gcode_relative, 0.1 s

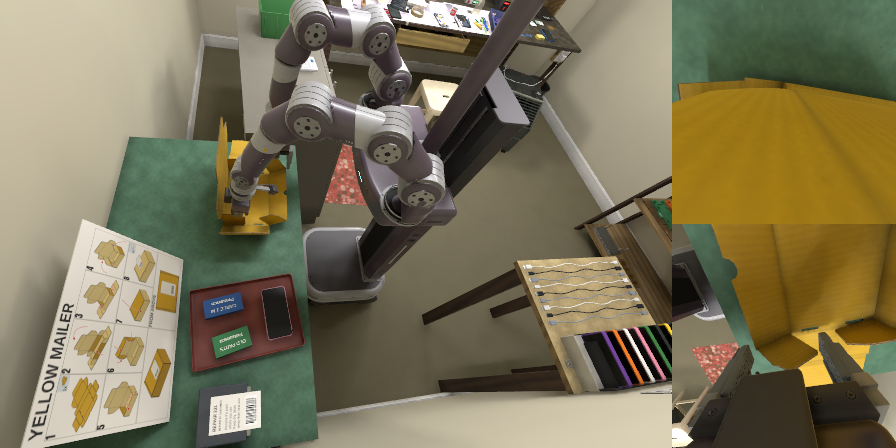R 387 -134 69, 1 1 -100, 100 -1 1, 94. L 500 78 77, 15 -3 -99, -3 -100 3, 0. Base. Camera 429 593 946, -24 -47 -85, -97 11 21

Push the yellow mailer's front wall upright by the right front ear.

T1 G91 G1 X0.3 Y-0.7 Z0.1
